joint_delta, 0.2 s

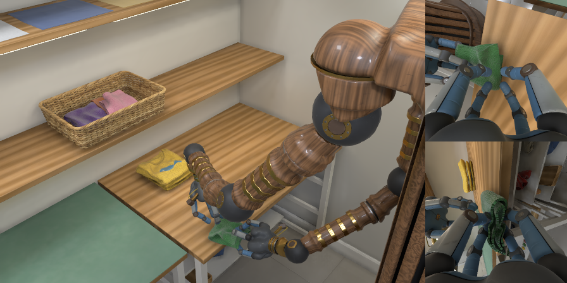R joints -28 -6 -26 68 -88 -49 -26, 520 57 13, 93 1 -37, -27 70 -66, 13, tips 0 -15 179, 19 1 178, 0 17 177, -10 -8 175. L joints 13 32 -50 59 34 -95 -90, 618 79 59, -30 -4 -95, 45 88 -18, 35, tips 0 28 179, 27 0 179, 0 -27 178, -27 0 178. Torso joints 580. Base. Camera -221 910 1196, 59 -59 -55, -72 -70 -3

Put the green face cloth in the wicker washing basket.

R503494502513512506485487t500531478i459499467m500460470r535508472 L528494504533496481498502t500501500i502500500m500498500r498500500 B500500500
